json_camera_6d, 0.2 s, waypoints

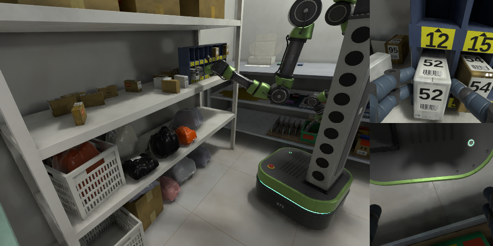R 951 72 1326, 6 91 41, -59 -30 75, 126, tips 0 -75 146, 12 74 147, -12 74 147. L 76 -344 1255, -76 -2 65, 61 -35 71, 40, tips 0 29 145, 12 -28 147, -12 -28 146. Base. Camera 1114, -6 -91 -41
{"right": {"position": [0.951, 0.072, 1.326], "rotation": [-0.803, 0.289, -0.522, -0.594, -0.302, 0.746], "gripper": 0.126, "thumb": [0.000, -0.075, 0.146], "index": [0.012, 0.074, 0.147], "middle": [-0.012, 0.074, 0.147]}, "left": {"position": [0.076, -0.344, 1.255], "rotation": [-0.213, -0.935, -0.283, 0.610, -0.353, 0.709], "gripper": 0.040, "thumb": [0.000, 0.029, 0.145], "index": [0.012, -0.028, 0.147], "middle": [-0.012, -0.028, 0.146]}, "base": [0.000, 0.000, 0.000]}

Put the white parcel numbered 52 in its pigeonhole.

{"right": {"position": [0.951, 0.072, 1.325], "rotation": [-0.803, 0.288, -0.522, -0.594, -0.303, 0.746], "gripper": 0.126, "thumb": [0.000, -0.075, 0.146], "index": [0.012, 0.074, 0.147], "middle": [-0.012, 0.074, 0.147]}, "left": {"position": [0.076, -0.345, 1.255], "rotation": [-0.212, -0.935, -0.283, 0.610, -0.353, 0.710], "gripper": 0.042, "thumb": [0.000, 0.030, 0.145], "index": [0.012, -0.029, 0.147], "middle": [-0.012, -0.028, 0.146]}, "base": [0.000, 0.000, 0.000]}
